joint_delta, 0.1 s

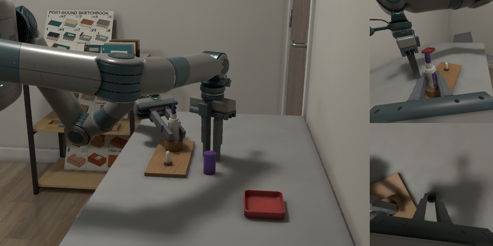R joints 84 13 -89 69 -96 87 4, 709 -39 797, 0 0 -100, 80 -60 0, 24. L joints 19 15 -20 120 53 -64 158, 604 -6 844, 49 -80 -34, -86 -52 0, 30. Torso joints 608. Base. Camera 678 -1363 1312, -3 95 -31, 100 4 0

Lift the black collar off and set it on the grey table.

R499500499500500499499518 L500500500499500499500470 B500500500
